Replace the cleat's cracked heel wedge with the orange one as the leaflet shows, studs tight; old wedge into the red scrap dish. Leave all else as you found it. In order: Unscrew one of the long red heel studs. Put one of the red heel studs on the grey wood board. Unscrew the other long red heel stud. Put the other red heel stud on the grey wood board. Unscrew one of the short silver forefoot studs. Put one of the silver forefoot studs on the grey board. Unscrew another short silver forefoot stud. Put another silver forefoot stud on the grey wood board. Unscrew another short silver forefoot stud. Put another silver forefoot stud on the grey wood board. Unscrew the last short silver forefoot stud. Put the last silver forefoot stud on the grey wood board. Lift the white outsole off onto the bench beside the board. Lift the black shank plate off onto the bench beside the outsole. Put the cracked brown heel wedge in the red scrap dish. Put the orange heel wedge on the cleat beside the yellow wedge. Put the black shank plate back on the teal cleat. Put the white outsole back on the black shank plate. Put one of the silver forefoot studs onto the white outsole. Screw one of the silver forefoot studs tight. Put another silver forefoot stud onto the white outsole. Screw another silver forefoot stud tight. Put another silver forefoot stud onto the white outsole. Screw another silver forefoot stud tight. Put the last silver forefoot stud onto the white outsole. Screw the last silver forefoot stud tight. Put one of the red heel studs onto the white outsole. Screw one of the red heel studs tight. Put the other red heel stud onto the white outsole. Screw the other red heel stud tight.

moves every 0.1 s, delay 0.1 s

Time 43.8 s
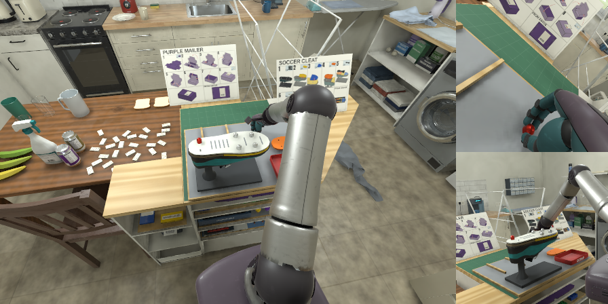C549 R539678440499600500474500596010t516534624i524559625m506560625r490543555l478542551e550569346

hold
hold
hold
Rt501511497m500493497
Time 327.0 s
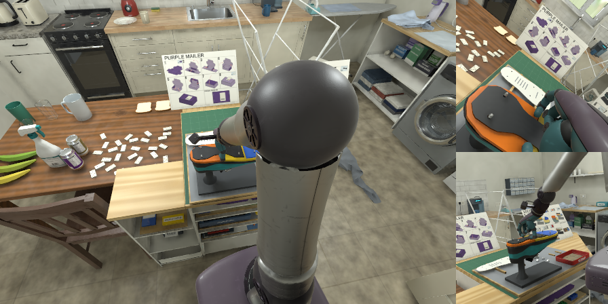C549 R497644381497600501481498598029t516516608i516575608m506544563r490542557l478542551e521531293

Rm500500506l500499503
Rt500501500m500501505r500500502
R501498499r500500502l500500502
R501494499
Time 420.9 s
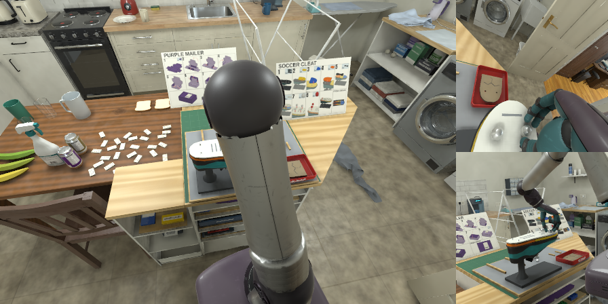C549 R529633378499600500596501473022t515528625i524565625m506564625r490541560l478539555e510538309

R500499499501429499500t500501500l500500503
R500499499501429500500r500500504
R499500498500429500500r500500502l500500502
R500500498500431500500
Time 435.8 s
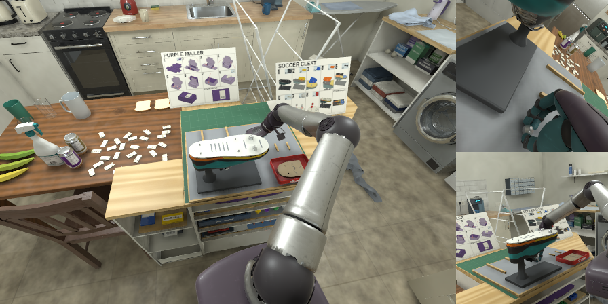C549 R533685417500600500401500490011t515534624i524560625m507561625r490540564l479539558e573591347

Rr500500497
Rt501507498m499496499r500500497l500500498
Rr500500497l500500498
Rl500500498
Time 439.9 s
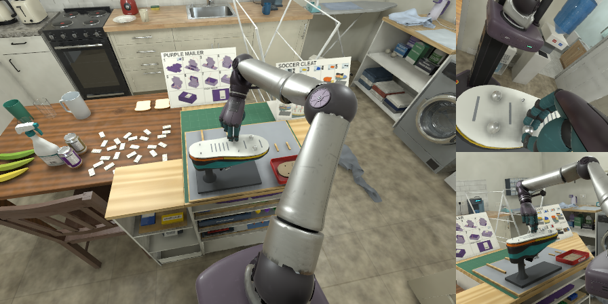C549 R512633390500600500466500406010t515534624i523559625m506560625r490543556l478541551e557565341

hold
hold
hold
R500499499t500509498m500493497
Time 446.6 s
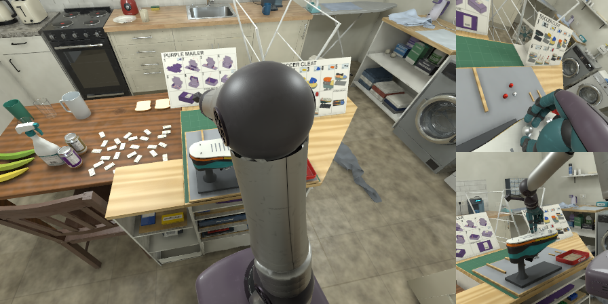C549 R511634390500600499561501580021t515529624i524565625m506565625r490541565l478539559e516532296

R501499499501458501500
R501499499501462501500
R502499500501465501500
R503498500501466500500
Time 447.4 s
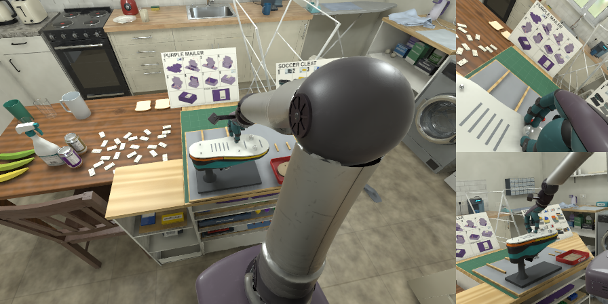C549 R511634390501600499474501597021t515529624i524565625m506565625r490540566l478539559e534530294

R501498500501454501500
R501497500501446501500e553519530
R500497500500439502500
R501498500500433502500
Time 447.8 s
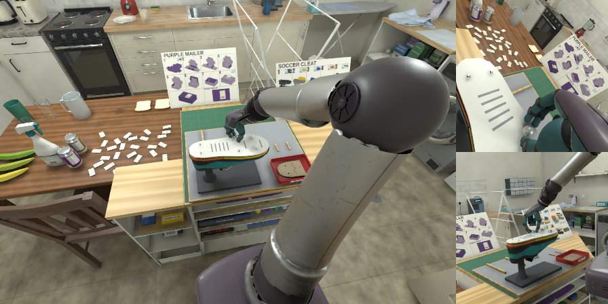C549 R511634390501600500432501573021t515529624i524565625m506565625r490540566l478539559e548534300

R502499500500430501500
R502500499500429501500
R502501499500429500500
R502501499499429500500
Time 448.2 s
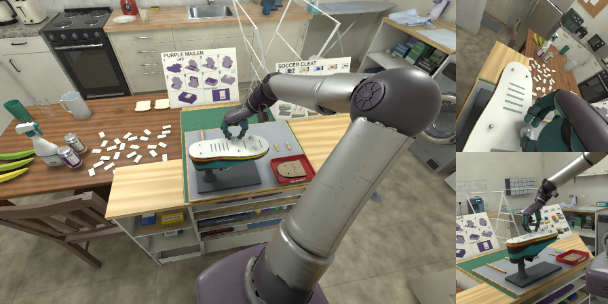C549 R511633390500600501400500506021t515529624i524565625m506565625r490540566l478539559e562545316

R502501499499429499500
R501501499499429498500
R501502498499430498500
R500501498499445498500
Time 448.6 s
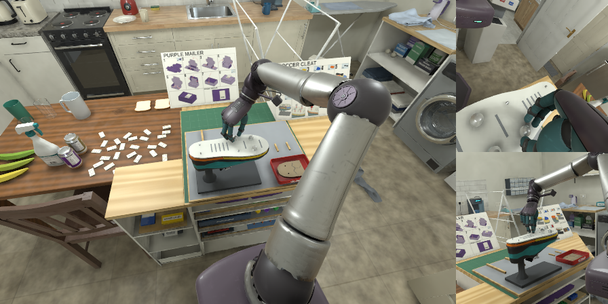C549 R511633390499600501426500433021t515529624i524565625m506565625r490540566l478539559e562558333

R500501499499466498500
R501500499
hold
hold
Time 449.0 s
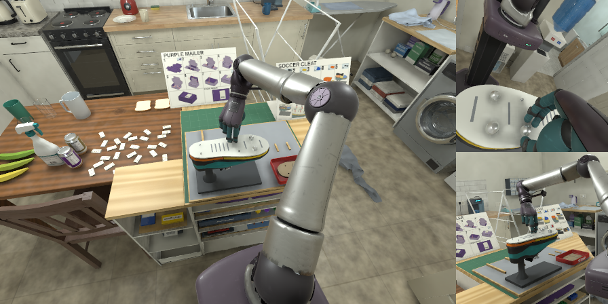C549 R511633390499600500465500406021t515529624i524565625m506565625r490540566l478539559e557564340

hold
R500501499t500504500i500495500m500495500
hold
R500501499i500495500m500495500
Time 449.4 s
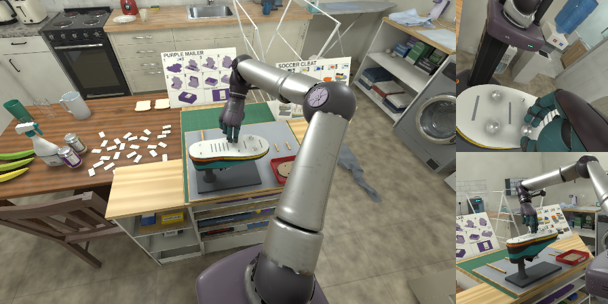C549 R511633390500600500467500406020t515530624i524564625m506564625r490540566l478539559e556564341

Rt500501500i500495500m500495500
R500500499500501500500t500498500i499499500m500495500
R500500499500502500500m500495500
R500500499500507500500t500503499i499497499m500499499
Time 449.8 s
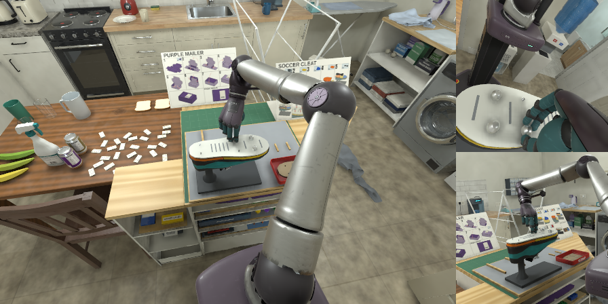C549 R511634390500600500466500406013t515531624i524559626m506558626r490540566l478539559e556564341

R500500499500514500500t501508498i499494498m500498498r500500498l501500499
R501500499500532500500t501509498m500498498r500500497l501500497
R501499499500549500500m500497498
R501499499500562500500r500500497
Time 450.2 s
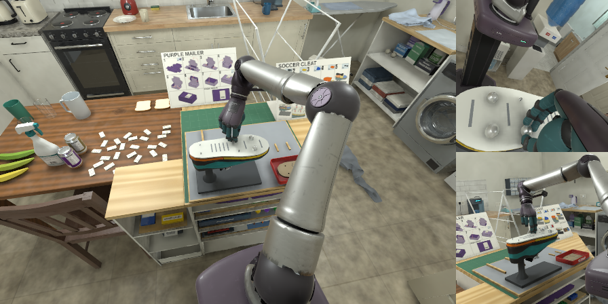C549 R511634390500600500453500412011t515532624i524559625m506557625r490540564l479539558e558563339

R501499499501568501500t502508498i499494499r500500497l500500498
R501499499501570501500t502510498m500497499l500500498
R501499499501571501500t503511497i499493498r500500497l500501498
R501499499500571501500l500501498
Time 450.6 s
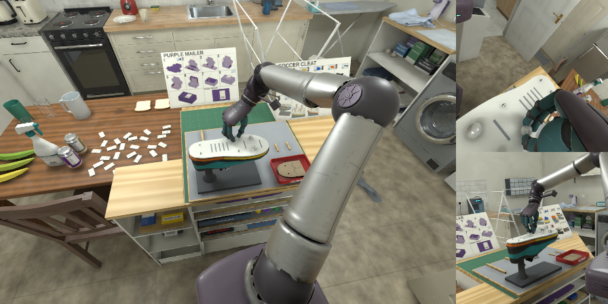C549 R511634390501600500407501464010t514532624i524558626m506557624r490540561l479540555e564552326

R500499498500571501500r500501497l500501498
R500499498500571500500l500501498
R500499498501570500500
R500499497501561500500t504511497r500501499l500501498
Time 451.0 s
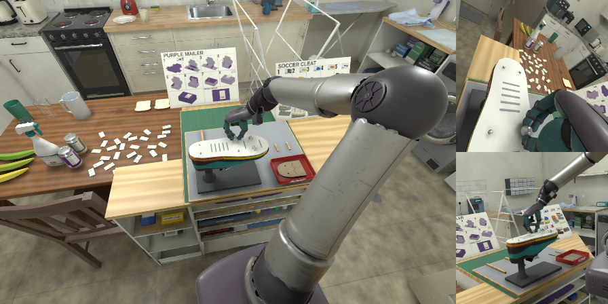C549 R511634391500600499409501541010t514532624i524558626m506557625r490540558l478541552e557539308

R500499497502552500500
R500500497501544500500
R500499498501540500500r499501499
R499499498501536500500
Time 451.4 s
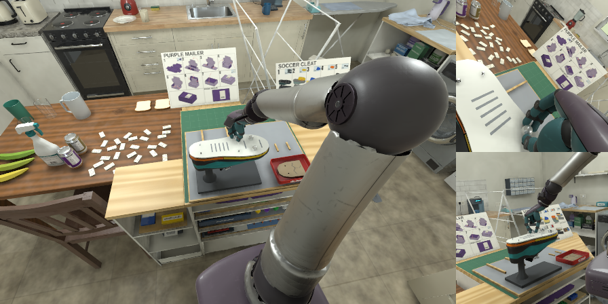C549 R512634390500600499451501587010t514533624i524558626m506557625r490541557l478542551e542532297

R499499498501533500500
R499499498501531500500
R499499498500530500500
R499499498500533499500
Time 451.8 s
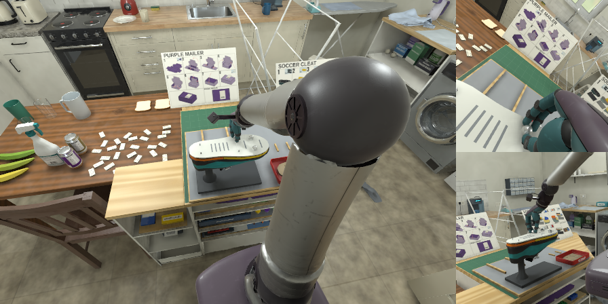C549 R512634390500600499488500599010t514533624i524558626m506557625r490542556l478542550e530530293

R499499498500536499500
R499499499501540499500
R499499499501545499500t505510497i498492497r500501499
R499499499501554498500
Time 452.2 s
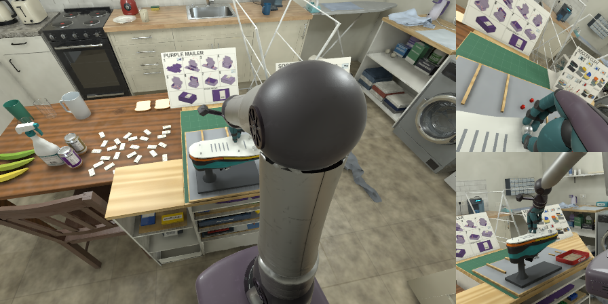C549 R512634390499600499533501595010t514533624i525559626m506558625r490542556l478542550e519531293

R499499499500562498500
R499499499500568498500
R499499499500570499500
R499499499500571499500
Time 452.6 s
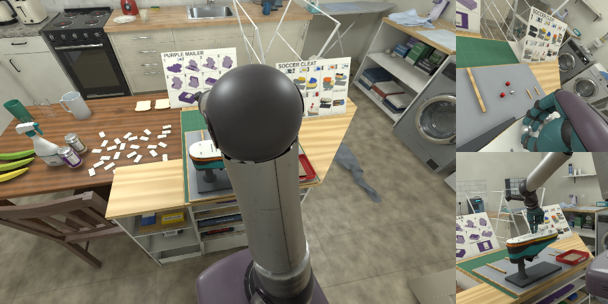C549 R512634390499600500580501561010t515533624i524558626m506557625r490543556l478542550e509534299

R499499499500571499500e466534546
R499499500499570499500
R499499500499570500500
R499499500499570500500
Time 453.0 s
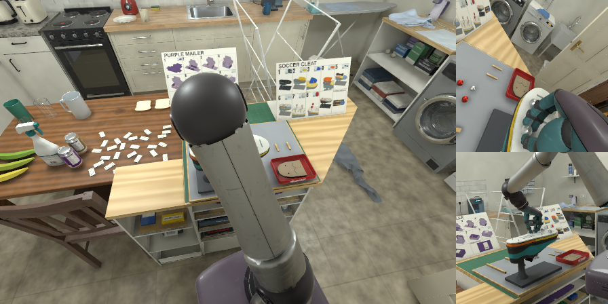C549 R512634390500600501597500476010t516533624i524558625m506557625r490543556l478542550e496547316

R499499499499560500500
R500499499499540500500
R500499499
hold
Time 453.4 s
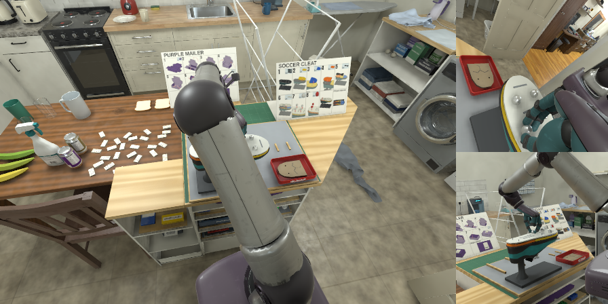C549 R512634390500600501568500427010t516533624i524558625m506558625r490543556l478542550e495554324

Rt502509497m500498499
Rt501507499i498493498
Rt501505499i498495499m500499500
R501498499t500502500i499498500m500499500
R501498499500499500500t500499500i500501500m500501500
R501498499500495500500t500497499i501502499m500503499
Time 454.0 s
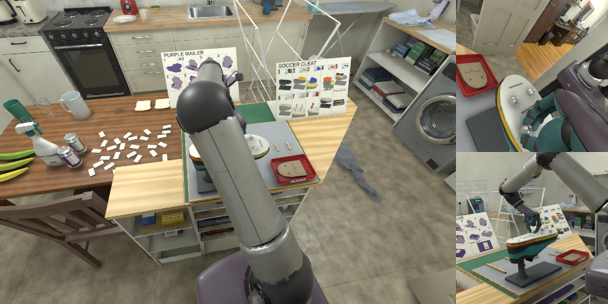C549 R511634390500600500563500422011t516533624i524559626m506558626r490543556l478542550e495555326

R501498499500488500500t500496499i500504499m500504499
R501499499500470500500m500503500
R501499500500452500500t500499500i500504500m500504500r500499502l500499501
R501499499500439500500i500502500r500499504l500499503
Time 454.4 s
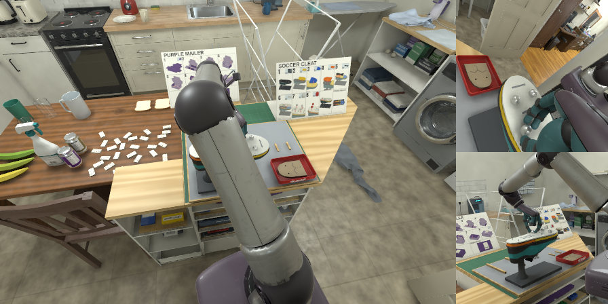C549 R512633390500600500572500431018t516529624i524563625m506562625r490543556l478542550e495553323

R501499499500432500500t499500501m500502500r500498507l501498506
R501499499500430500500l500499504e524464454
R501499499500429499500r500500503
R500499499500429499500r500500502l500500502
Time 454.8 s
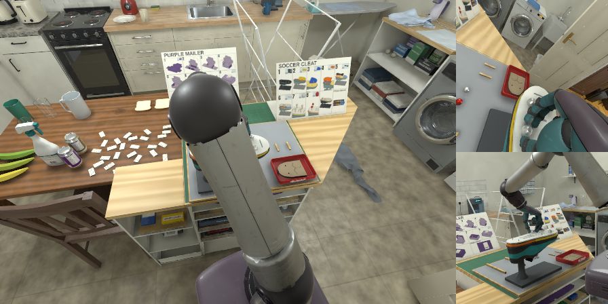C549 R512633390500600500600500495021t516529624i524565625m506564625r490541562l478540555e498543310

R500499499500429500500r500500502
R499500499500429500500r500500502
R500500498501430500500r500500502l501500502
R500499498501439500500
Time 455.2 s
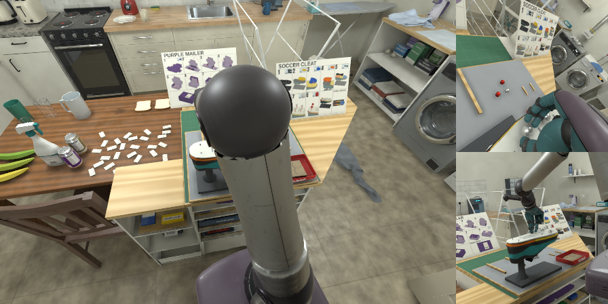C549 R512634391500600499574501567021t515529625i524565625m506564625r490541564l478540557e511534298

R501498498501449501500
R501498499501458501500l500499501
R502499499501463501500
R502499500501465501500
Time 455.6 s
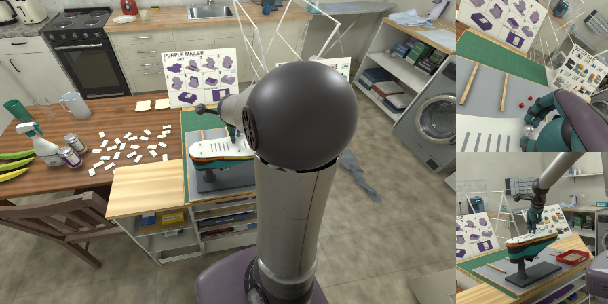C549 R511634390500600498520502598021t515529625i524565625m506564625r490541566l479540559e522530292

R503498500501467500500
R503498500501467500500
R502498500501467501500
R501499500501463501500
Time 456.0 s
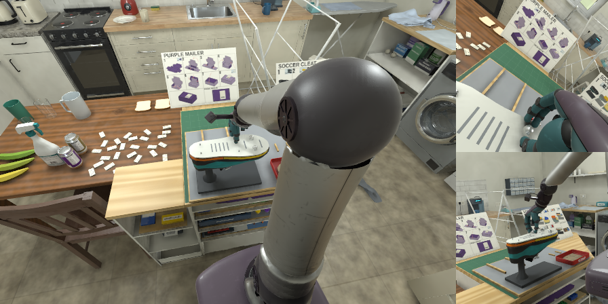C549 R511634390501600499482501598021t515529625i524565625m506564625r490541566l478539559e531530293

R500498500501458501500
R500498500501453501500
R500497500501445502500
R501498500500438502500
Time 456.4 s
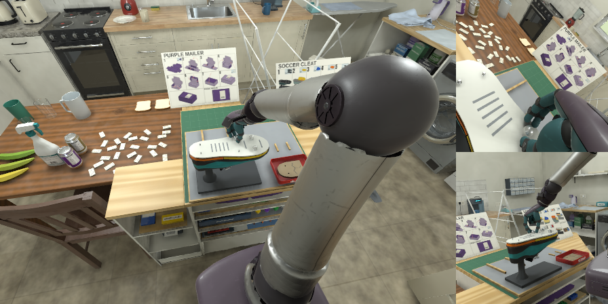C549 R511634390502600499436501577021t515529625i524565625m506564625r490541566l478539559e546533301

R501498500500433502500
R502499500500430501500
R502500499500429500500
R502501499500429500500
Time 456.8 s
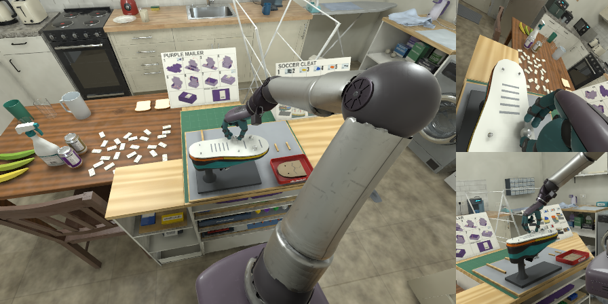C549 R511633390500600500403500523021t515528625i524565625m506564625r490541566l478539559e556540311

R502501498499429500500
R502502498499429499500
R502501498499429498500
R501501499499431498500
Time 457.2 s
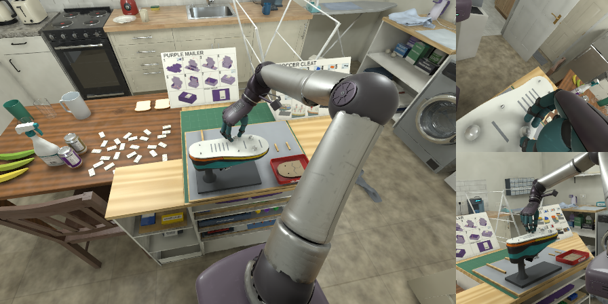C549 R511633390499600501415500447021t515529625i524565625m506564625r490541566l478539559e560553329

R501501499499447498500
R501501499499468498500
R501500499499486498500
hold
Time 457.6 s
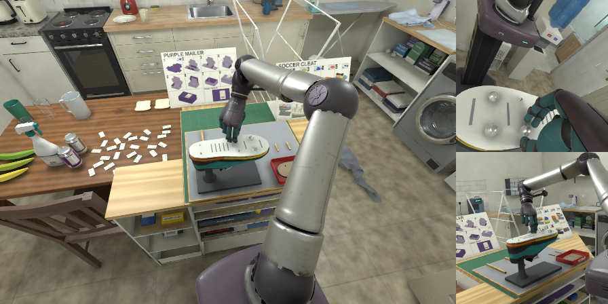C549 R511633390499600501463500407021t515529625i524565625m506564625r490541566l478539559e555561339

hold
R500500499
Rt500506500i499495500m500496500
R500501499
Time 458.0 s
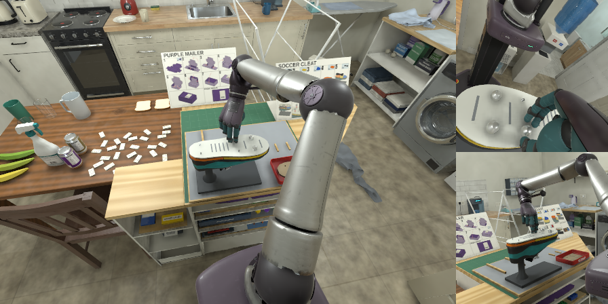C549 R511633390500600500467500406021t515529625i524565625m506564625r490541566l478539559e553562340

Ri500495500m500496500
R500501499t500500499i500495500m500496500
Ri500499500m500496501
R500500498500501500500m500495500
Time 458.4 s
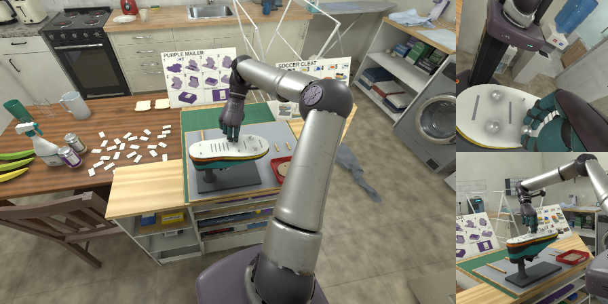C549 R511634390500600500467500406013t515532625i524560626m506559625r490541566l478539559e553562340

R500500499500503500500t500504499i499497499m500500499
R500500499500508500500t500509498i499495498m500499498r500500499l501501499
R500500499500519500500t501510498i499494498m500499498r500500497l501501497
R500499499501538500500m500497499
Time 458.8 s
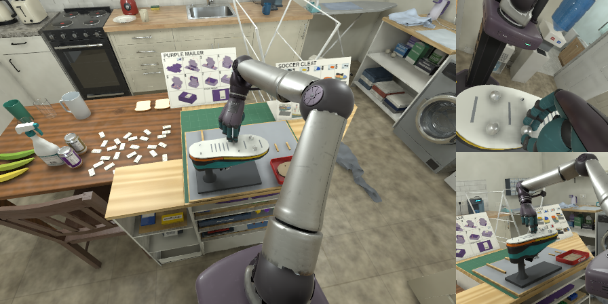C549 R511634390500600500462500408011t515532624i524559625m506558625r490541565l479539559e554562340

R500499499501554500500r500500497
R501499499500565501500r500500497l500500498
R501499499500569501500t502509498l500500498
R500499499500570501500t502511497r500500497l500500498
